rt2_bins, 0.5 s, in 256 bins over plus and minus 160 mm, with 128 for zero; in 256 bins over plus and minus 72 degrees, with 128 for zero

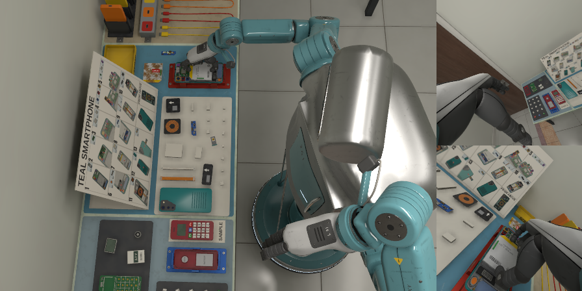R 318 -480 876, 2 7 -100, 96 -27 0, 42, tips 15 8 117, 15 85 117, 6 45 63. L 256 198 1483, 0 0 -100, -100 0 0, 96, tips 15 12 123, 21 -106 124, 4 -106 125. Base. Camera 387 268 2296, -4 -32 -95, -97 24 -4

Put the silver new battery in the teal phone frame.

0 126 126 124 128 128 129 185 128 128 128 128 128 128 128 128 128 128 128 128 128 128 128 0 128 128 128 128 128 128 128 128 128 128 128 128
